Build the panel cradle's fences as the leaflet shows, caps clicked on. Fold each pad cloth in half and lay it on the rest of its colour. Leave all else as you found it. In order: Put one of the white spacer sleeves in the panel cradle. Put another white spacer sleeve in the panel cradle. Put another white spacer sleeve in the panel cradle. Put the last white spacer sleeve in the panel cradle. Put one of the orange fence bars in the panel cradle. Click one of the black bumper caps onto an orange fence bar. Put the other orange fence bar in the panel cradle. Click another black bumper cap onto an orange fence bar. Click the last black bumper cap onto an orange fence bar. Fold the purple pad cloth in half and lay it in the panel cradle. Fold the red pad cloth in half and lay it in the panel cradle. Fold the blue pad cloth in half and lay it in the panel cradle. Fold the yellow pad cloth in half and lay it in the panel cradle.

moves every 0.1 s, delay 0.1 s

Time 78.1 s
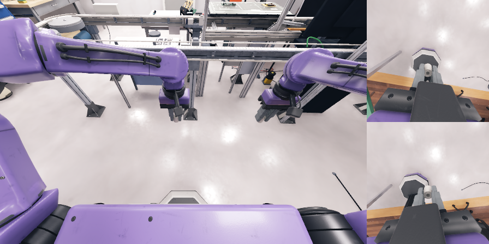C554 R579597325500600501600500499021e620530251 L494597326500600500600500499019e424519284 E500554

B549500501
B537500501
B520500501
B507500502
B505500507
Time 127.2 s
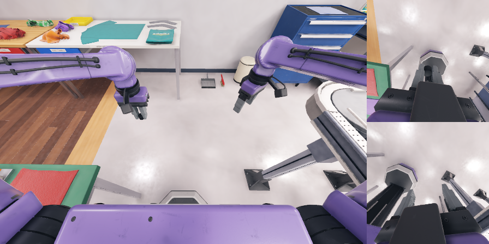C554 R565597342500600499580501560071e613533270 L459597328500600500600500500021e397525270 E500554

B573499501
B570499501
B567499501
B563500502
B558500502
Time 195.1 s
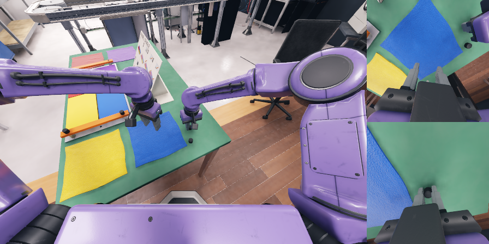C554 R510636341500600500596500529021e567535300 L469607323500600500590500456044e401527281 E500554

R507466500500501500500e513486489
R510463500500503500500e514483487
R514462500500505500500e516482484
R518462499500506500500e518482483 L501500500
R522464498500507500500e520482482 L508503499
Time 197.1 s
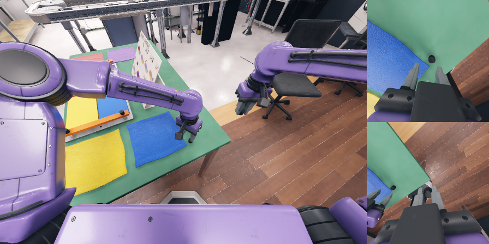C554 R562597333500600500600500501021e607522266 L507626321500600500580500439044e435533300 E500554

L509507501500519499500
L506505500500517499500
L504503500500514500500
L502502500500511500500
hold
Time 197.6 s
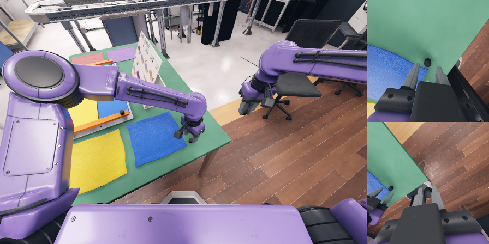C554 R564597333500600500600500501021e609522264 L511628321500600500564500424044e437537302 E500554

hold
L500500500
hold
hold
L500509500e500507504
L500519500501500500500e502511506
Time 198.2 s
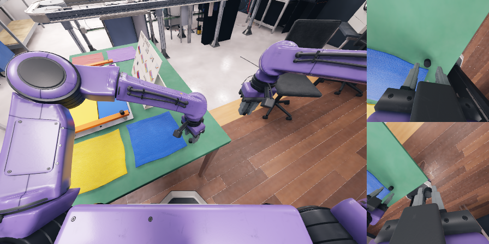C554 R564597333500600500600500500021e609522264 L511628321500600500560500420044e437538302 E500554

L500528500
L499529501
L500522500
hold
hold
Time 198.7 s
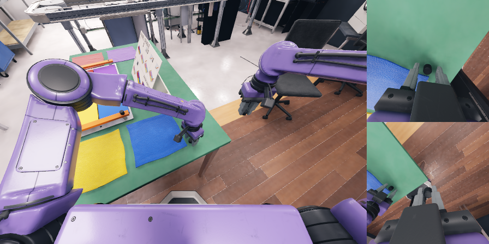C554 R564597333500600500600500500021e609522264 L511638321500600500560500420044e439542305 E500554

hold
hold
L500500500500500500460
L500500500500500500460
L500500500500500500477
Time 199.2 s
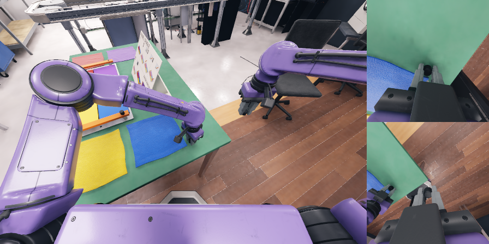C554 R564597333500600500600500500021e609522264 L511638321500600500560500420020e439543305 E500554

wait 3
L499493500
L499485500
L498475500
L496467500500499500500e489485492
L493463501500493500500e486482490
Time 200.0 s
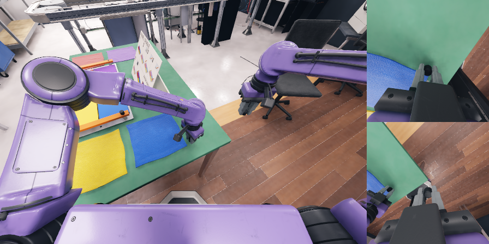C554 R564597333500600500600500500021e609522264 L511634321500600501560500420020e438541304 E500554

L490461501499487500500
L485461501499482500500
L481461501499480500500
L475462501500479500500
L470464502500479500500e474478479
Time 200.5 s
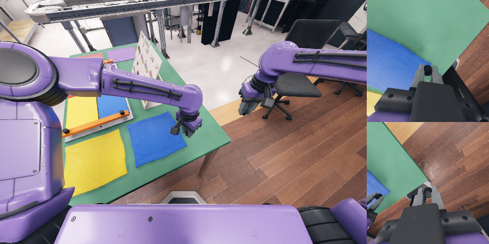C554 R564597333500600500600500500021e609522264 L506619322500600500573500432020e432533299 E500554

L465466503500478500500e470480477
L460468503499478500500e467483476
L456470503499478500500e464485474
L451472503499478501500e462487472
L446475503500478501500e460490470
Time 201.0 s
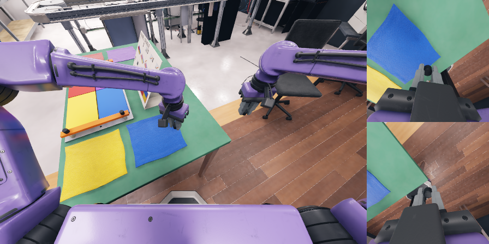C554 R564597333500600500600500500021e609522264 L492606323501600500590499456020e421524290 E500554

L441478504500478501500e458494468
L436482504500478501500e456498467
L433485505499479500500e455503466
L435489505499481500500e459506468
L440493504499483500500e464508471
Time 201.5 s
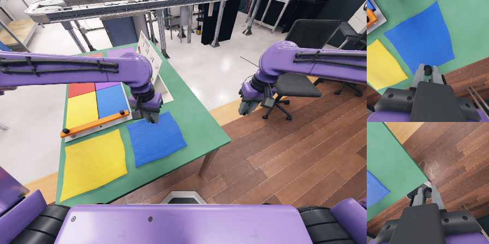C554 R564597333500600500600500500021e609522264 L469598325501600500599499484020e404522278 E500554

L451496503500486501500e472508477
L462498502500490501500
L476500501500494501500
L487500501500497501500
hold
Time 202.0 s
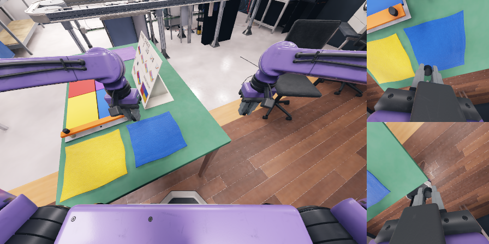C554 R564597333500600500600500500021e609522265 L452597326501600500600499499020e393526269 E500554

L498500501
hold
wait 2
B500500501
B498500505
B495500514
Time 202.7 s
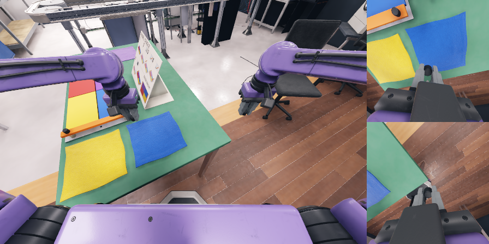C554 R564597333500600500600500500021e609522264 L451597326500600500600500500020e392526269 E500554

B492500525
L499499498 B488500535
R498499499 B485499545
B481499554
B479499562
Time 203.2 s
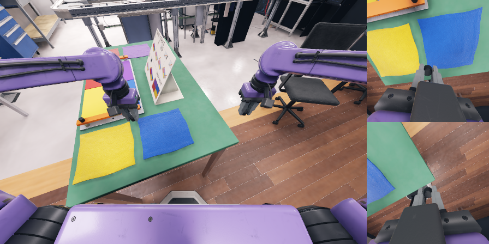C554 R564597333500600500600500500021e610522263 L451597326500600500600500500020e393526271 E500554

L499500499 B476499567
R499500500 B475498574
R499500500 L499500499 B473498580
B471498584
B470498585
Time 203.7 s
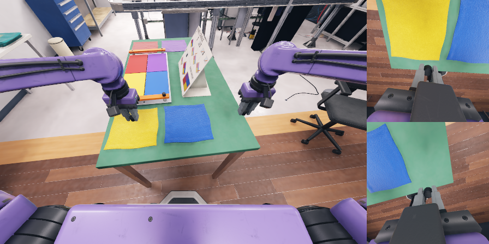C554 R564597333500600500600500500021e610522263 L451597326500600500600500500020e394526273 E500554

B470497587
B470497588
B470497586
B471498581
B473498578
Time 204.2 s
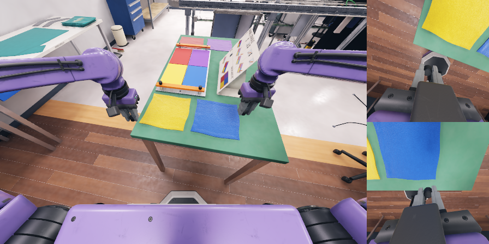C554 R564597333500600500600500500021e610522263 L451597326500600500600500500020e394526273 E500554

B474498573
B476498568
B479498560
B482499552
R501500500 L501500501 B485499543
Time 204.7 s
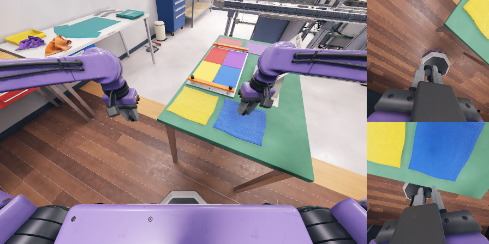C554 R564597333500600500600500500021e609522265 L451597326500600500600500500020e392526268 E500554

R502500500 B488499533
B492499524
L501500501 B496499514
R502501500 L502500501 B499499507
B500499509
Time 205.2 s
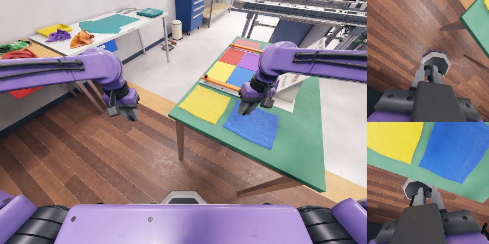C554 R564597333500600501600500501021e609522265 L451597326500600500600500500020e392526269 E500554

B500499518
R499500500 B500499530
L498500499 B500499541
B500499550
L498500500 B500499558
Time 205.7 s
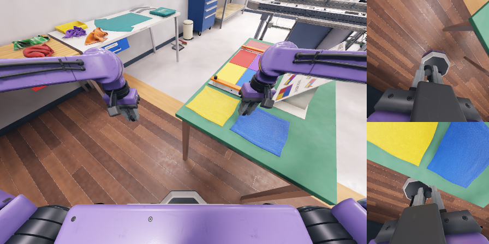C554 R564597333500600500600500501021e609522263 L451597326500600500600500500020e393526271 E500554

B500499565
R499499500 B500499572
L499500499 B500499578
B500499582
R499500500 B501499584
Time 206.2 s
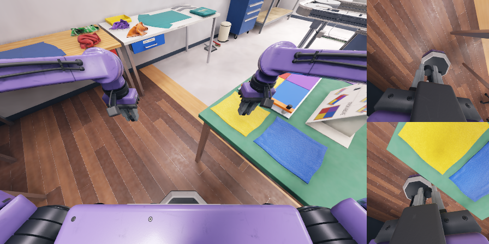C554 R564597333500600500600500500021e610522262 L451597326500600500600500500020e393526271 E500554

B501499586
B501499587
B500499586
B501499583
B501499579
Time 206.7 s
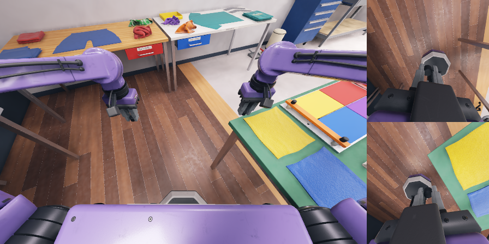C554 R564597333500600500600500500021e608522265 L451597326500600500600500500020e392526268 E500554

B501499574
B500499568
B501499560
B501499551
R501500500 B501499543
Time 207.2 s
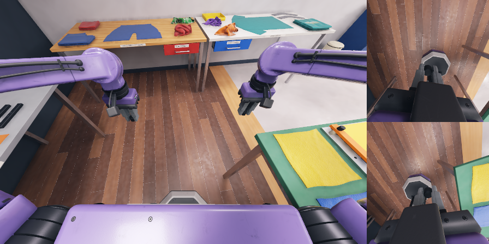C554 R564597333500600500600500500021e609522263 L451597326500600500600500500020e393526270 E500554

R502500500 L501500501 B501499534
B501499523
B501499511
R502500499 L502499500 B503499503
B509499500
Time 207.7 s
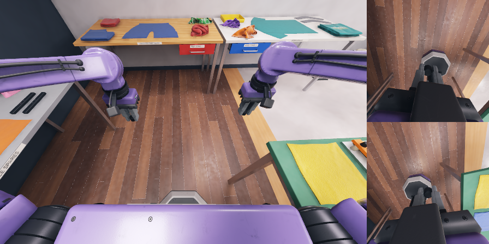C554 R564597333500600500600500500021e609522265 L451597326500600500600500500020e392526268 E500554

L502500501 B518499501
B528499504
B537499508
B545500511
B553501512
